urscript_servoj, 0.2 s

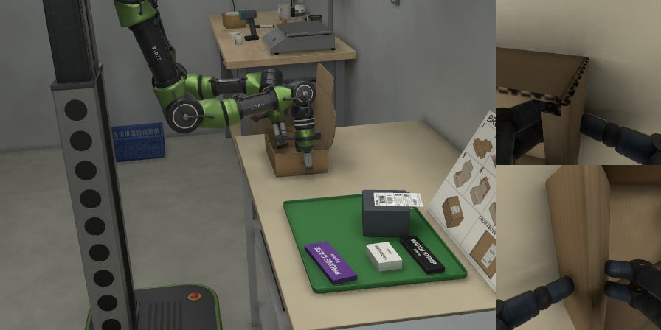R joints -9 10 88 -13 -96 -81, 534 -112 859, 6 46 -89, -2 89 46, 27, tips 0 -12 127, 12 32 131, -12 31 132. L joints -19 4 90 -32 -97 -73, 498 123 830, 13 -16 -98, 2 99 -16, 2, tips 0 8 122, 12 -11 130, -12 -11 129. Torso joints 701. Base. Camera 210 -1882 1589, 8 92 -38, 99 -11 -5
servoj([-0.1575, 0.1724, 1.5314, -0.2292, -1.6775, -1.4218]) # right
rq_move(201) # right
set_thumb([0.000, -0.012, 0.127]) # right
set_index([0.012, 0.032, 0.131]) # right
set_middle([-0.012, 0.031, 0.132]) # right
servoj([-0.3244, 0.0778, 1.5656, -0.5503, -1.6910, -1.2685]) # left
rq_move(251) # left
set_thumb([0.000, 0.008, 0.122]) # left
set_index([0.012, -0.011, 0.130]) # left
set_middle([-0.012, -0.011, 0.129]) # left
set_torso([0.701])
set_base([0.000, 0.000, 0.0000])

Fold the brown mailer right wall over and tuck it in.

servoj([-0.2527, 0.1893, 1.5009, -0.4130, -1.7142, -1.3438]) # right
rq_move(204) # right
set_thumb([0.000, -0.011, 0.127]) # right
set_index([0.012, 0.031, 0.132]) # right
servoj([-0.3272, 0.0825, 1.5232, -0.5499, -1.6701, -1.2534]) # left
rq_move(255) # left
set_thumb([0.000, -0.003, 0.119]) # left
set_index([0.012, 0.004, 0.123]) # left
set_middle([-0.012, 0.002, 0.123]) # left
set_torso([0.700])
set_base([0.000, 0.000, -0.0002])
